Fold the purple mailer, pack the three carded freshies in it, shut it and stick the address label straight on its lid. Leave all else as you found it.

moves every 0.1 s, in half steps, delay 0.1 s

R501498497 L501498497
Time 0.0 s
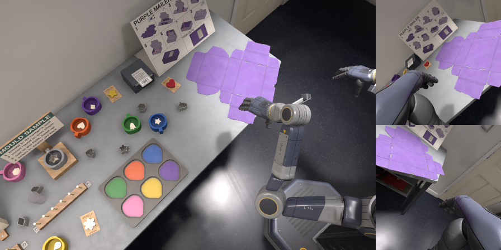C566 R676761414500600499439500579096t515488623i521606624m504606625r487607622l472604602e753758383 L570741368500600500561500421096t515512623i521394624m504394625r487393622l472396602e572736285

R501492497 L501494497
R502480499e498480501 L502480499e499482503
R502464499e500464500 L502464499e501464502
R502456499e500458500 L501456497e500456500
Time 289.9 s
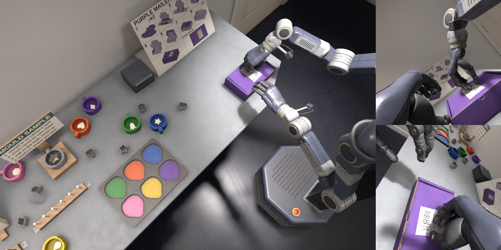C566 R582776445509600504410510458014t515532624i521561625m504561625r487563621l472564609e669747437 L583763408462571559539571441050t515486624i521421626m504421625r487420621l473418610e647767295

R514486486
R527486475
R528496474
R523508477
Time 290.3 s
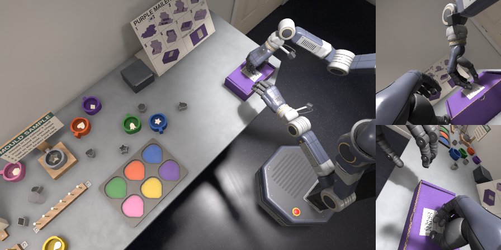C566 R585774442509599504410510458015t515532624i521562626m504562625r487563621l472564609e672751436 L583763408462571559539571441050t515486624i521421626m504421625r487420621l473418610e647767295

R513516487
R504516495
R502510499
hold
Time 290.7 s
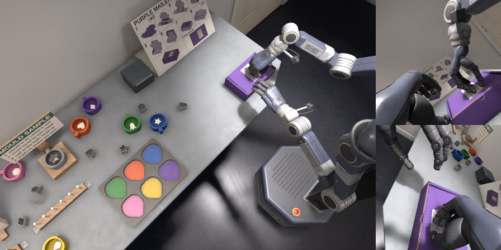C566 R587776440509600504410510458014t515532624i521561625m504562625r487563621l472564609e673752434 L583763408462571559539571441050t515486624i521421626m504421625r487420621l473418610e647767295

Ri500501500
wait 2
R503506501i500502500
hold
Ri500502501 L503500501
hold
Rm500501501
hold
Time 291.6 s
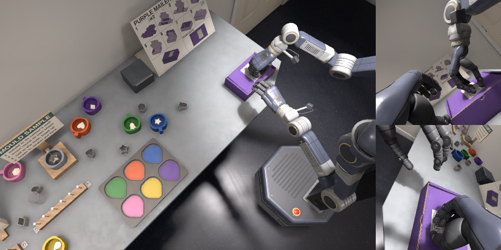C566 R587777440509600504410510458014t515532624i521561625m504561625r487563621l472564609e673752434 L583763408462571559539571441050t515486624i521421626m504421625r487420621l473418610e647767296

Ri500503501
R503500501t500491500i499513501m500511501r500508500l500509500
R503490501t500483500i499524500m501522500r501512500l500513500
R511472505t500484500i499526499m501523499r501512500l500513500
R522452514i500514499m500511499r500511500l500510500
R540446528i501499500m499500500e512488526
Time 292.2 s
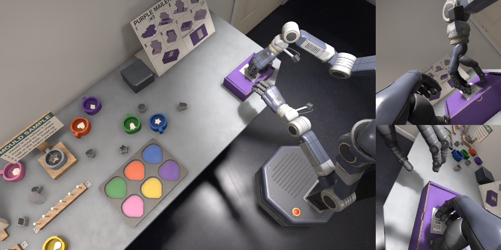C566 R589773441509599504410510458052t515516624i520585625m505583625r488575622l472578610e673751436 L583763408462571559539571441050t515486624i521421626m504421625r487420621l473418610e647767296

R559452542i501494500
R571458549i500494500m500497500r500501500
R572458551i500497500
R568460548m500499500
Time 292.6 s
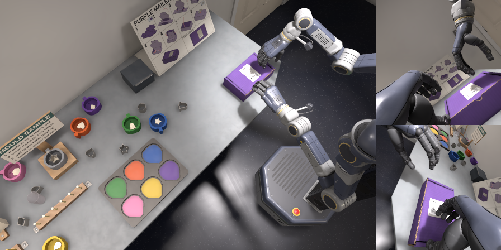C566 R603761452509600504410510458051t515514624i521580625m504580625r488580621l472582610e679751441 L583763408462571559539571441050t515486624i521421626m504421625r487420621l473418610e647767295

R563464544
R550470536
R534478526 L502498499
R519488511
